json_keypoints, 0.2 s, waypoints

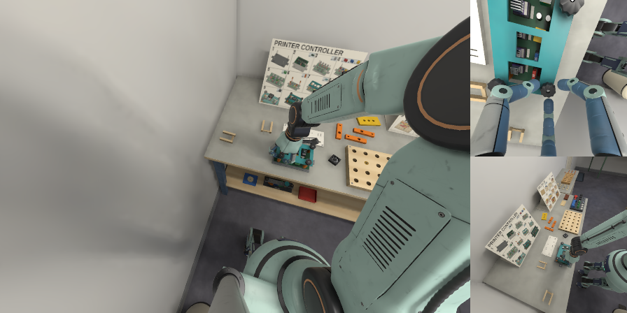R 387 123 72, 0 1 -100, -95 30 0, 34, tips 0 -25 147, 22 13 146, -22 13 146. Base. Camera 32 227 669, 44 13 -89, 28 -96 0
{"arm": {"points": [386.5, 121.5, 192.4, 412.5, 114.5, 72.4, 360.7, 130.7, 72.5], "thumb": [0.0, -25.0, 146.8], "index": [22.0, 12.5, 146.3], "middle": [-21.8, 12.5, 146.5]}, "base": [0.0, 0.0, 0.000]}

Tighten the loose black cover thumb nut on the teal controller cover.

{"arm": {"points": [387.2, 120.9, 192.4, 409.4, 124.0, 72.3, 364.3, 120.0, 72.4], "thumb": [0.0, -19.0, 146.8], "index": [18.0, 10.5, 146.3], "middle": [-17.8, 10.5, 146.5]}}
